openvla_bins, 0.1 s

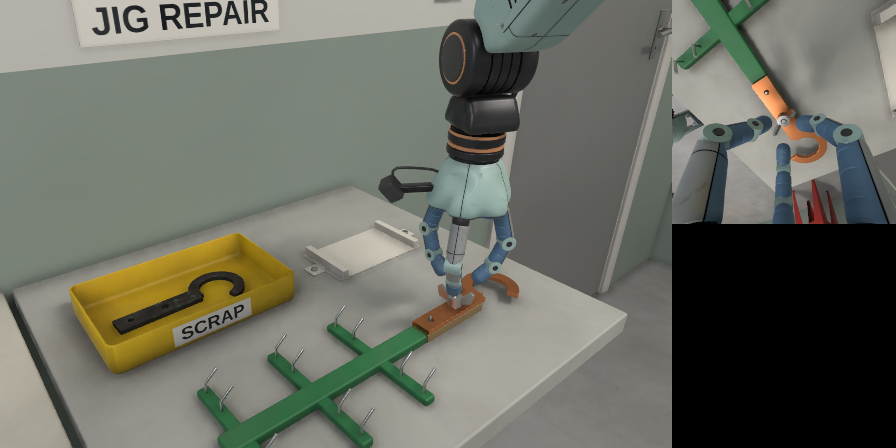R 147 59 644, -1 89 45, 38 -41 83, 33, tips 0 -24 146, 21 12 146, -22 12 146. Base. Camera 1225, 0 -89 -45

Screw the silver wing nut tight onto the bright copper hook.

128 128 128 129 93 110 60 128 128 128 128 128 128 128 128 128 128 128 128
